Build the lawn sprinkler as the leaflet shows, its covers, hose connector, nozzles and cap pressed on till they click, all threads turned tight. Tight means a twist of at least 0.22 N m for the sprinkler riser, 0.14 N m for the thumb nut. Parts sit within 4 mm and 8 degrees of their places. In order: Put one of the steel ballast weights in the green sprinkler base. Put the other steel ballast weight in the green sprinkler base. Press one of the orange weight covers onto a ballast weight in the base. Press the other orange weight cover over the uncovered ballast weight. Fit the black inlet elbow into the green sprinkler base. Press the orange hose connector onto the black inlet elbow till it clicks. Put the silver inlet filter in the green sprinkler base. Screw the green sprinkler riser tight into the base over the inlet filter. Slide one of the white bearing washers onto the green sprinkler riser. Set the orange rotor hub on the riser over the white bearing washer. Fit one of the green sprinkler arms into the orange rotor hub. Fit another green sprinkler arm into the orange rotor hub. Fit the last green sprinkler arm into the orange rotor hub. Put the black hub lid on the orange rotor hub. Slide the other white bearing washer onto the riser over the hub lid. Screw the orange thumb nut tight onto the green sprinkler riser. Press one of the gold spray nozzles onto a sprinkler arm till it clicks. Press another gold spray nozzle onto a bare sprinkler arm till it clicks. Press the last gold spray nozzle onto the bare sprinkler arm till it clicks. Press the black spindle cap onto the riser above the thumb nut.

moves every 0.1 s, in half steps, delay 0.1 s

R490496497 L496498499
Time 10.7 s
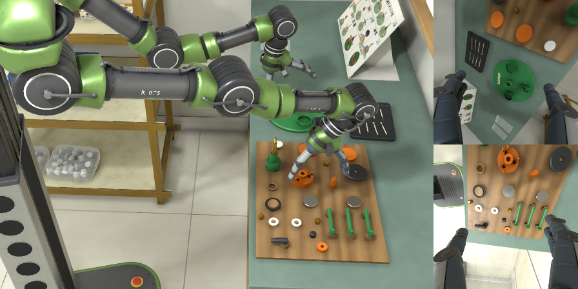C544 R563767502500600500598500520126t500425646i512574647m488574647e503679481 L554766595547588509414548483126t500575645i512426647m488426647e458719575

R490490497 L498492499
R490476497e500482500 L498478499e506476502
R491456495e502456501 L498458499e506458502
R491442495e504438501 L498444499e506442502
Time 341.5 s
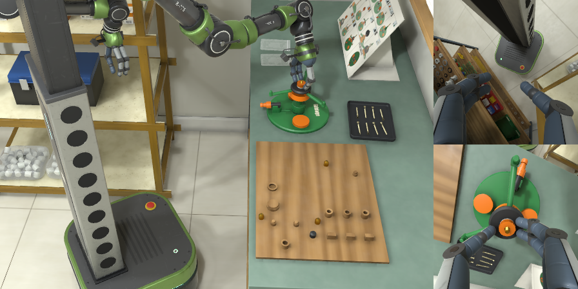C544 R568782621500600500461500592034t500474645i512525646m488525646e492715586 L409790649509592461437536569049t500534646i512468646m488467647e337708629

R500446492500512500500i500496500m500496500
R503446482500526500500t500504500m500496500
R505466466502550499500t500504500i500496500m500496500
R509490451508570494500t500501500i500499500m500499500
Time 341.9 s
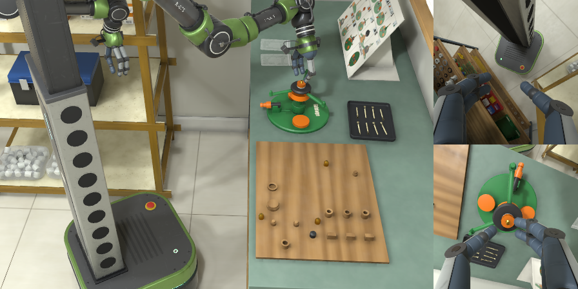C544 R568775620501600500466500594028t500477645i512522646m488522646e492715586 L409790649509592461437536569049t500534646i512468646m488467647e337708629

R510512439516580486500t500507498i500494499m500494499
R510522432525580476500t500502500i500499500m500498500
R508526432531580471500t500509497i500493498m500493498
R507526436534580472500t500501500i500499500m500499500
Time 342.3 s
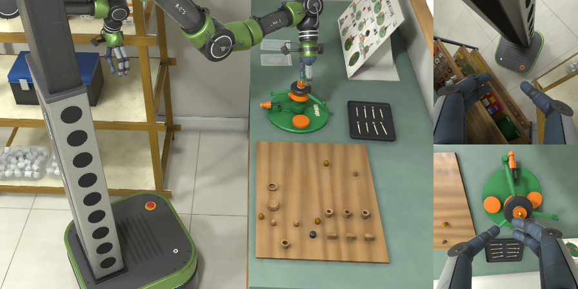C544 R570775612509599506506493600018t500482644i512518646m488518646e492716581 L409790649509592461437536569049t500534646i512468646m488467647e337708629

R508524440535582476500t500507498i500494498m500494498
R508524446534584482500t500495502i500503501m500503501
R508522448532586488500
R509522451529588493500i500504502m500504502
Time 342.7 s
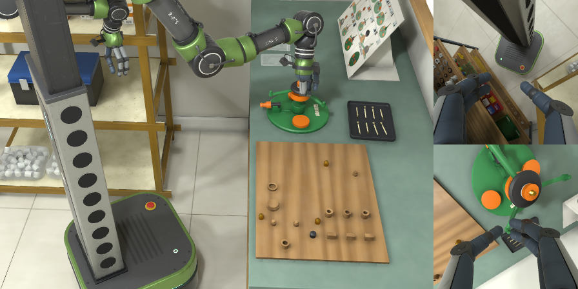C544 R572779602528594517547471584011t500486643i512514645m488514645e486722571 L409790649509592461437536569049t500534646i512468646m488467647e337708629

R509520451527590499500
R509520453526590505500t500499501
R509520453524590511500
R509520453521588516500
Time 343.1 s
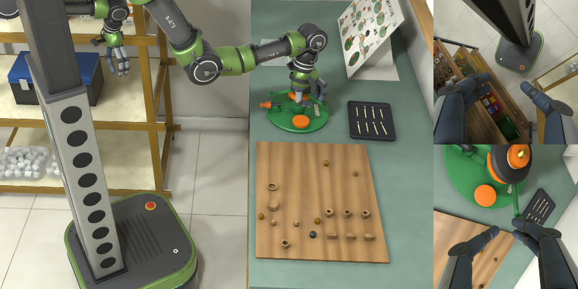C544 R574782594539591514579459545021t500481645i512518647m488518647e485724566 L409790649509592461437536569049t500534646i512468646m488467647e337708629

R511518453517588521500
R511520451513586528500
R514518450509584536500
R514520448505580543500
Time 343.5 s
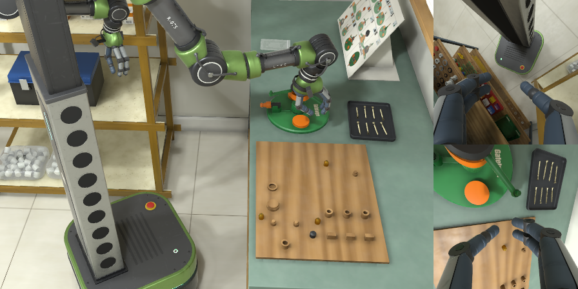C544 R576786586534594506594466496021t500480646i512518647m488518647e490722563 L409790649509592461437536569049t500534646i512468646m488467647e337708629

R516520448505578545500
R516522446503576542500
R515522446502582530500
R511522443502586515500
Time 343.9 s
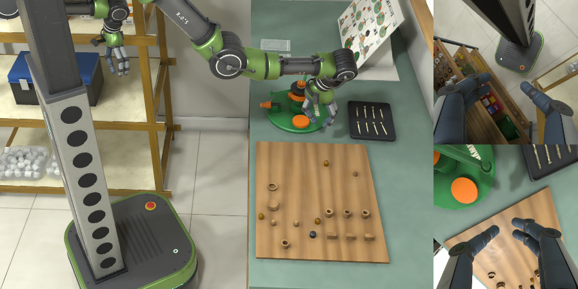C544 R578790578511599498588490453021t500480646i512518647m488518647e504713560 L409790649509592461437536569049t500534646i512468646m488467647e337708629

R509522442501590504500
R509522442499592498500
R509524442499594498500
R511524445499592498500
